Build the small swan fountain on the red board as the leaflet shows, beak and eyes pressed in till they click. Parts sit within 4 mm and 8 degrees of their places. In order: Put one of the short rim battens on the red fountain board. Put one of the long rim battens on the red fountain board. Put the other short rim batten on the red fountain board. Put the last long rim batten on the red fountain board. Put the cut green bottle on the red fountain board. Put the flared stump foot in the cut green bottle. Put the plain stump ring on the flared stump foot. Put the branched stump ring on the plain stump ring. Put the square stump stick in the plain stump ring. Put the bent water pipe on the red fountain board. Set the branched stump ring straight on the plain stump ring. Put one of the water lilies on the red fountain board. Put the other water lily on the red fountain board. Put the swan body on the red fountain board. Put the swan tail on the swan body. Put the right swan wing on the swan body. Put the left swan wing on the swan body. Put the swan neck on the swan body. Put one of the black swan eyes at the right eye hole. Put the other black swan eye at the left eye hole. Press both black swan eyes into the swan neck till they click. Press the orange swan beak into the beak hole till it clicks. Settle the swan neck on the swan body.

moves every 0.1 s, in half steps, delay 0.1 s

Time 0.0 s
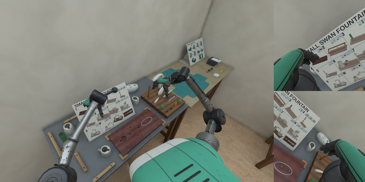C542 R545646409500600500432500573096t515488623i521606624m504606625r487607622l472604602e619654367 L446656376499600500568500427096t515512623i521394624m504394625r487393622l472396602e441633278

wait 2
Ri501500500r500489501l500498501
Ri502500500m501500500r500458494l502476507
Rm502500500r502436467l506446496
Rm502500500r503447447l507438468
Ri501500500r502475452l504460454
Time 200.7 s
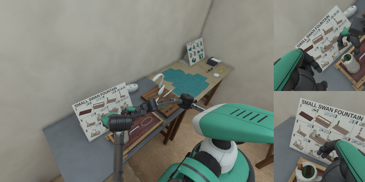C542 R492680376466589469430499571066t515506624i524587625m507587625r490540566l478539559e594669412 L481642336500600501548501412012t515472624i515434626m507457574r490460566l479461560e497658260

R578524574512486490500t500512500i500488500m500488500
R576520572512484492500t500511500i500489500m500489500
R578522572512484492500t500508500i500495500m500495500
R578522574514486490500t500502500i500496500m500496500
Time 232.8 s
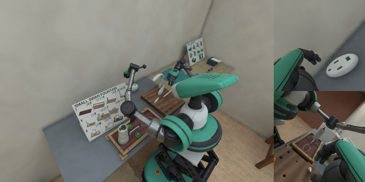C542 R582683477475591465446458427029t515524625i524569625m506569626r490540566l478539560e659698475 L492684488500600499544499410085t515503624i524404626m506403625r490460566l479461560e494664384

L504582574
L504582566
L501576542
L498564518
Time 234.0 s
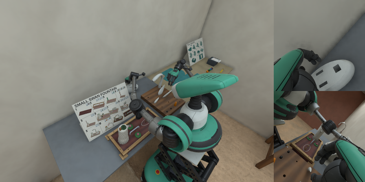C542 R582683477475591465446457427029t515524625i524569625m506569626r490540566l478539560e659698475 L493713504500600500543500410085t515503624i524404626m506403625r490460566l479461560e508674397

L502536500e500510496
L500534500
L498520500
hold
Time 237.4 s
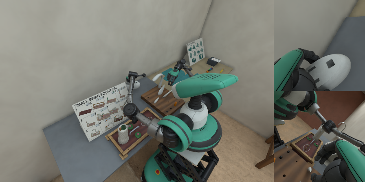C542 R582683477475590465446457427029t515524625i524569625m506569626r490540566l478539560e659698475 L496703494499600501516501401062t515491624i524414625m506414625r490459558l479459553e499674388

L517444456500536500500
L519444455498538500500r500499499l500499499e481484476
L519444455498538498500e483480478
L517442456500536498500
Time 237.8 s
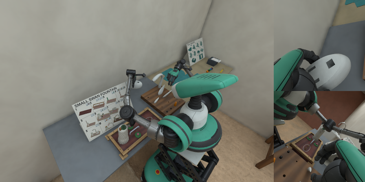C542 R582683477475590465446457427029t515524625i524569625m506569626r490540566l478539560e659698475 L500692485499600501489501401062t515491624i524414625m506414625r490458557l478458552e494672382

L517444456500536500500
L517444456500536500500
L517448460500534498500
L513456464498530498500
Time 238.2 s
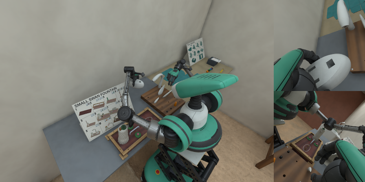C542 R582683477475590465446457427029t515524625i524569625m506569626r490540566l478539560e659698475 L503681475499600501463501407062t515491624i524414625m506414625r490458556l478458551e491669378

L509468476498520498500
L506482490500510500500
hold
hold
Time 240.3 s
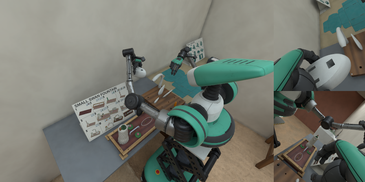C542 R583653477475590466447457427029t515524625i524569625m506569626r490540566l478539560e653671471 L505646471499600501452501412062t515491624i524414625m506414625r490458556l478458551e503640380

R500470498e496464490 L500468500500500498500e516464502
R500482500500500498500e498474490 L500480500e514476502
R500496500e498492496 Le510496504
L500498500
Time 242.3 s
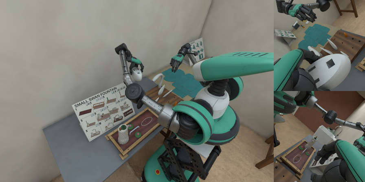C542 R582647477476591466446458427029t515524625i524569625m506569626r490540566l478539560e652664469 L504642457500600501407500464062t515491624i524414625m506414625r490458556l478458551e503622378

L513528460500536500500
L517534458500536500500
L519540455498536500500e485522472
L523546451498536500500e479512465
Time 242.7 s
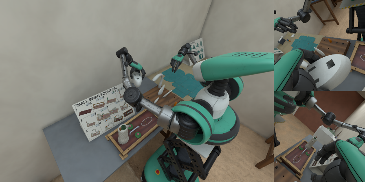C542 R582647477476591466446458427029t515524625i524569625m506569626r490540566l478539560e652664469 L506649448499600501400499491062t514491624i525414625m507414625r490457556l478458551e501628374

L527552449498536500500e477506459
L531562445500538498500e477514459
L532568443500538498500t503474496m499514497e481524460
L534572443498536500500e485520462
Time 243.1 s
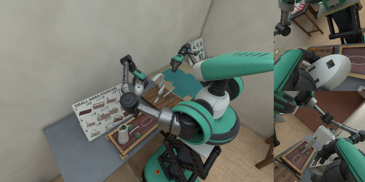C542 R582647477476591466446458427029t515524625i524569625m506569626r490540566l478539560e652664469 L512661438499600501402499520062t514491624i525414625m507414625r490457556l478458551e496631366

L536574441498536500500e487520464
L536576439498536498500e491528466
L538580439498534498500e495536470
L538576441500534500500e497532472
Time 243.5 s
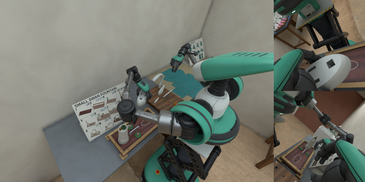C542 R582647477476591466446458427029t515524625i524569625m506569626r490540566l478539560e652664469 L519679425500600500411499546062t515491624i525414625m506414625r490457556l478458551e493637358

L536576441500536500500e499532474
L535576445500534500500e501530478
L531574449500530500500e504530484
L521568467500520500500e506526492
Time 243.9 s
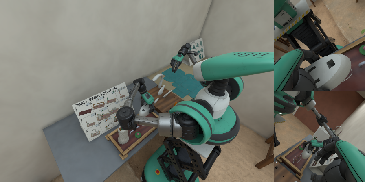C542 R582647477476591466446458427029t515524625i524569625m506569626r490540566l478539560e652664469 L527697412499600501426499567062t515491624i525414625m506414625r490457556l478458551e493644352

L510556486e506522500
L502530496498502500500e504512502
L500508500e502504502
Le500498502
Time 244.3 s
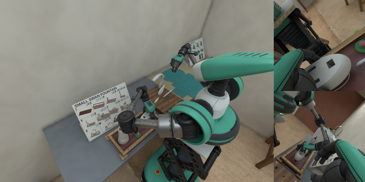C542 R582647477476591466446458427029t515524625i524569625m506569626r490540566l478539560e652664469 L530709408499600500433499574062t516491624i525414625m506414625r490457556l478458551e494649351

hold
Lt501474496i498512500l501502502
hold
hold
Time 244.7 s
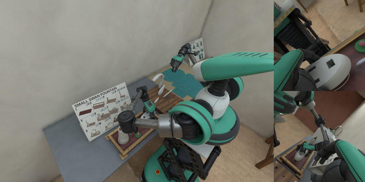C542 R582647477476591466446458427029t515524625i524569625m506569626r490540566l478539560e652664469 L530709408499600500433499574062t515491624i524414625m506414625r490457556l478459552e494649351

Lm500513498l501502501
Li500513499l501502501
hold
hold
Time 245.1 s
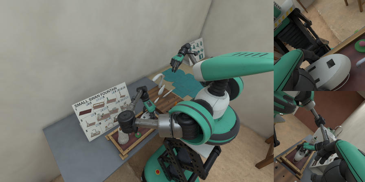C542 R582647477476591466446458427029t515524625i524569625m506569626r490540566l478539560e652664469 L530709408499600500433499574062t515491624i524414626m506414625r490457556l479461553e494649351

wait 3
L500500502500500498500
L500502506502502498500
L500504504502502498500
L500506500
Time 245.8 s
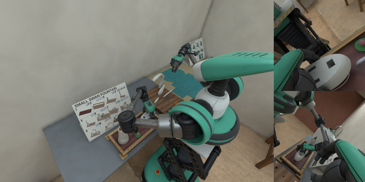C542 R582647477476591466446458427029t515524625i524569625m506569626r490540566l478539560e652664469 L530710409500600501433500574062t515491624i524414626m506414625r490457556l479462553e494649351

L500508500
L500510500
L502512500
L502514500
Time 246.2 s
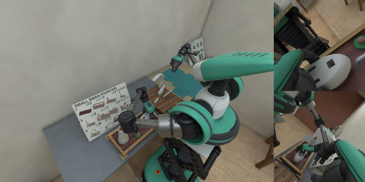C542 R582647477476591466446458427029t515524625i524569625m506569626r490540566l478539560e652664469 L530713409501600501433500575062t515491624i524414625m506414625r490457556l479462553e495650352

L500514500
L502512500
L502506500
hold
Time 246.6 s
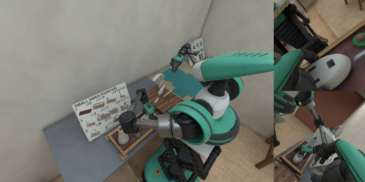C542 R582647477476591466446458427029t515524625i524569625m506569626r490540566l478539560e652664469 L530716409501600501433500575062t515491624i524414625m506414625r490457556l479462553e496652352

hold
R480502507500508498500t500498500i500502500m501502500e504490506 L502500500t500487499i500506500m500507499
R458504515500516496500e506478512 Lt500499500i500500501m500501500
R441506522500522494500i500502500e504470516 Lt500501500i500499500m500499500
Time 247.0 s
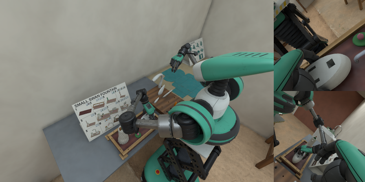C542 R581647477475591466444458428030t515524625i524569625m506569626r490540566l478539560e653663470 L530717409501600501433500575062t516491624i525414625m506414625r490457556l479462553e496652352

R429508526500526494500e492474516 Lt500501500i500498500m500498500
R425510528500530494500 L500500500t500501500i500498500m500498500
R427510526500530494500 L500494500t500502500i500497500m500497500
R437506522502526494500 L498472500t499510500i499492500m500492500r500501504l500500502
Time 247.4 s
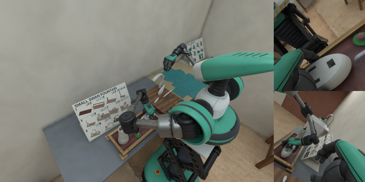C542 R566649483475592470430462440033t515522625i524571625m507571626r490540566l478539560e650658473 L530717409501600501433500575067t516494624i525412626m507412625r490457556l479462553e496652352

R448504517502520496500 L496448498500498500500t499509500
R470502511 L490438496500494498500t499506500i499496500m500495500r500502507l500499504
L476442495500490494500
L454460491500482488500r500500504l500500502e485478466
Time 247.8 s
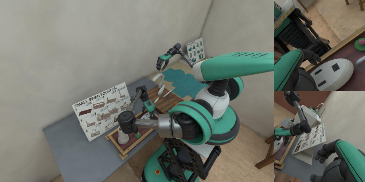C542 R556651487475593474421465450033t515522625i524571625m507571626r490540566l478539560e644657474 L529707409501600501432500573083t515503624i524404626m507405625r490459560l479462556e494649350

R500498498500502500500 L434478488502472484500r500500502l500500502
L424486486502468482500r500500502
L422488484501468480500
L422486486501468480500r500500502
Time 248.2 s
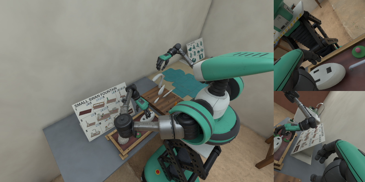C542 R555651486474593474421465451033t515522625i524571625m507571626r490540566l478539560e644657474 L517701406512599503420508560083t515502625i524404626m507404625r490459564l478461559e491645341

L424486486502468482500
L426486486502468482500
L426488484502468482500
L428488484502468482500e498494488
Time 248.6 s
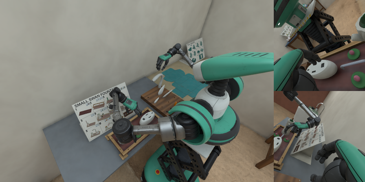C542 R555651487474593474421465451033t515522625i524571625m507571626r490540566l478539560e644657474 L500698404526596509410520539083t515502625i524404626m507404625r490459566l478461559e490645335

R500500500 L431488482502468482500e498492490
L435486482502468482500
L439486482502468482500
L445488479502468482500
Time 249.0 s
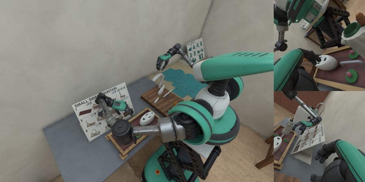C542 R555651487474593474420465451033t515522625i524571625m507571626r490540566l478539560e644657474 L485695400536592518407533516083t515502625i524404626m507404625r490459566l478461559e490644333

L449488479502468482500
L453488477502468482500
L457488477502468482500
L461488475500468482500
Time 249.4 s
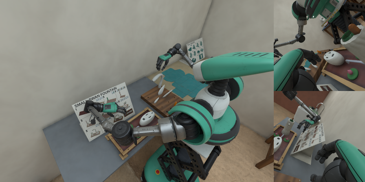C542 R555651487474593474420465451033t515522625i524571625m507571626r490540566l478539560e644657474 L474692396543585529412547495083t515502625i524404626m507404625r490459566l478461559e491645331

L465488473500468482500
L469486473502468482500
L473488473502468482500
L475488471502466482500
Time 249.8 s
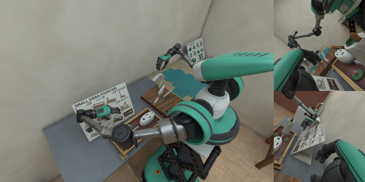C542 R555651487474593474421465451033t515522625i524571625m507571626r490540566l478539560e644657474 L466689391547579540423559474083t515502625i524404626m507404625r490459566l478461559e491646327

L477488471502466482500
L477486471502468482500e513510454
L477486471502468482500e515516454
L477488471502468482500e519514451
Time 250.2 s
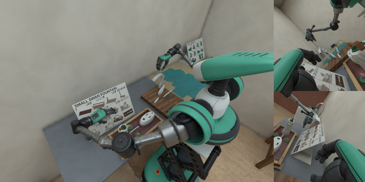C542 R555651486474593474421465451033t515522625i524571625m507571626r490540566l478539560e644657474 L461686385545572552441568458083t515502625i524404626m507404625r490459566l478461559e493648317

L479488473504468482500e519512451
L481488476504472484500e519508457
L485490480502478486500e515506468
L492494488500488492500e510504482
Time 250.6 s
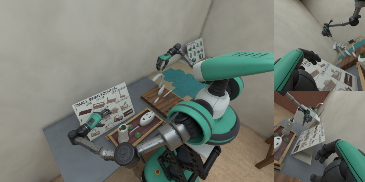C542 R555651486474593474421464451033t515522625i524571625m507571626r490540566l478539560e644657474 L456683380541565564461576447083t515502625i524404626m507404625r490459566l478461559e497650307

L498498496500496498500
hold
hold
hold
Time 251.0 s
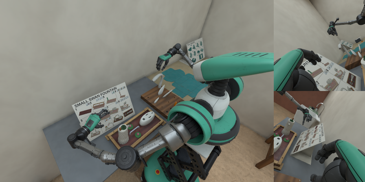C542 R555651487474593474421465451033t515522625i524571625m507571626r490540566l478539560e644657474 L455682378540564566467577445083t515502625i524404626m507404625r490459566l478461559e498651305

hold
L502500500
L502502500
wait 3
B497501500
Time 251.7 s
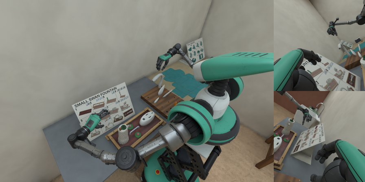C542 R555651487474593474420465451033t515522625i524571625m507571626r490540566l478539560e644657474 L455682378540564566467577445083t515502625i524404626m507404625r490459566l478461559e498651305

B489506500
B478512500
B468516501
B461520501
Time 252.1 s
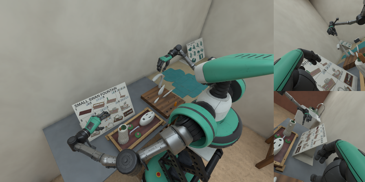C542 R557652481475593474420464451033t515522625i524571625m507571626r490540566l478539560e646657469 L457683372540564566467577445083t515502625i524404626m507404625r490459566l478461559e500651299

B457522501
B458521500
B463518500
B472515500
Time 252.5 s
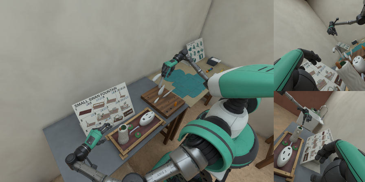C542 R563650459474593475421465450033t515522625i524571625m507571626r490540566l478539560e651657450 L463682351540564566467577446083t515502625i524404626m507404625r490459566l478461559e506651280

B482509501
hold
hold
hold
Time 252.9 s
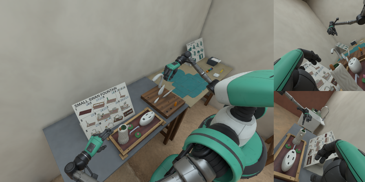C542 R565650452474593475421465450033t515522625i524571625m507571626r490540566l478539560e654657441 L465682344539564566467577446083t515502625i524404626m507404625r490459566l478461559e509651271

hold
hold
hold
hold
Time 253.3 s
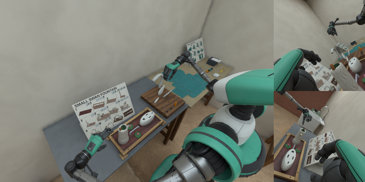C542 R565651453474593474421465450033t515522625i524571625m507571626r490540566l478539560e654657441 L465682344540564566467577445083t515502625i524404626m507404625r490459566l478461559e508651271

hold
hold
hold
R498510498500510498500
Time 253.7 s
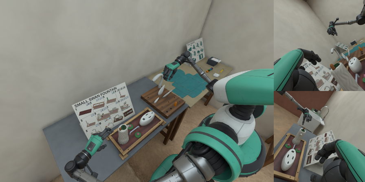C542 R565651453474593474421465450033t515522625i524571625m507571626r490540566l478539560e654657441 L465683345540564566467577445083t515502625i524404626m507404625r490459566l478461559e508651271

R494524500500520494500
R492534502502528492500
R490540502502532492500
R490542502502534492500
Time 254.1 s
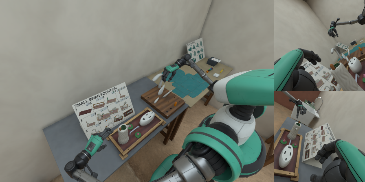C542 R564657454475595479412469464033t515522625i524571625m507571626r490540566l478539560e658659440 L465682345540564566467577445083t515502625i524404626m507404625r490459566l478461559e508651271

R490542502500534490500
R488542500500534490500
R488544500502534492500
R488544502502534490500
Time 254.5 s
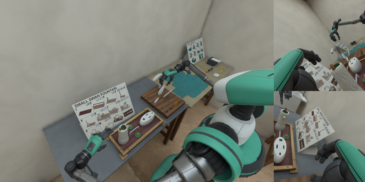C542 R561666454478596485404476488033t515522625i524571625m507571626r490540566l478539560e663661438 L465682345540564566467577445083t515502625i524404626m507404625r490459566l478461559e508651271

R488542502502534490500
R488542502502534490500
R490542502502534490500
R488544502502534490500
